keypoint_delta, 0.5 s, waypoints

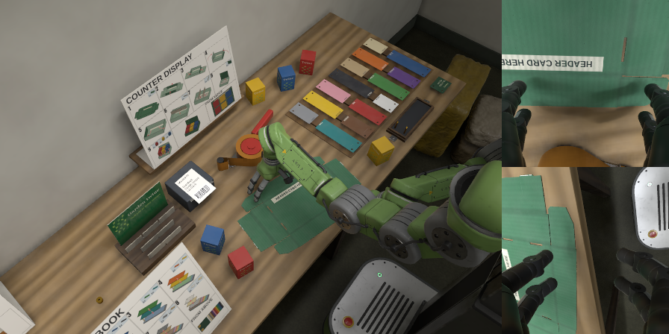R 335 1211 616, -21 94 27, 58 34 -74, 70, tips 18 -43 147, 18 43 146, -18 43 146, -18 -43 146. L 58 1231 736, 0 100 0, -82 0 -58, 126, tips 18 74 147, 18 -74 147, -18 -74 147, -18 74 147. Base. Camera 1272, -1 84 55, 100 1 0

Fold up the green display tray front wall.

R500500500497499503503502497i500500500m500500500r500500500 L515537485503499496496500506
